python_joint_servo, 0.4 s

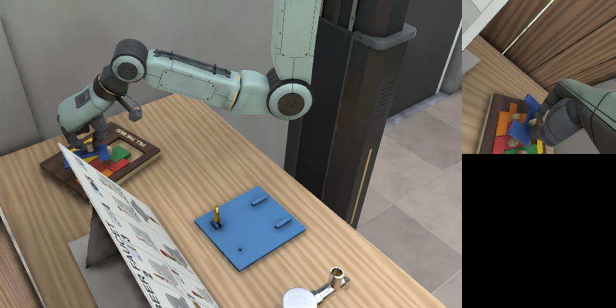R joints 33 -8 118 -4 -70 -21, 446 -258 868, -9 -29 -95, 95 -31 0, 3, tips 19 39 149, 22 68 150, 8 54 76, -14 51 68. Torso joints 702. Base. Camera 672 623 1554, -45 -61 -65, -81 59 1
arm.servo_j([0.579, -0.134, 2.065, -0.075, -1.229, -0.371])
arm.gripper.move(0.003)
arm.move_thumb(0.019, 0.039, 0.149)
arm.move_index(0.022, 0.068, 0.150)
arm.move_middle(0.008, 0.054, 0.076)
arm.move_ring(-0.014, 0.051, 0.068)
torso.move(0.702)
base.move(0.000, 0.000, 0.000)

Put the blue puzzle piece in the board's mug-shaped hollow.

arm.servo_j([0.475, -0.163, 2.085, -0.495, -1.407, 0.250])
arm.gripper.move(0.000)
arm.move_thumb(0.020, 0.048, 0.146)
arm.move_index(0.024, 0.060, 0.147)
arm.move_middle(0.008, 0.054, 0.075)
arm.move_ring(-0.014, 0.051, 0.067)
